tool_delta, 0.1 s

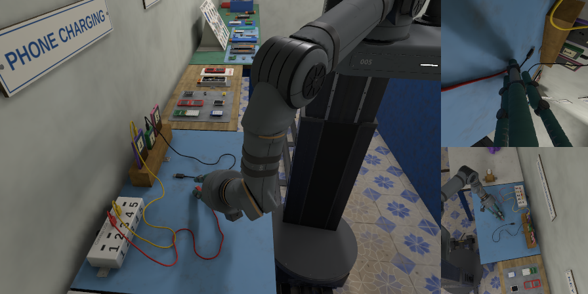R -76 565 547, -44 60 67, -89 -40 -23, 26. Base. Camera 588, -2 61 79, 100 3 0

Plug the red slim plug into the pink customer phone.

R503498502500501500490 B500500500
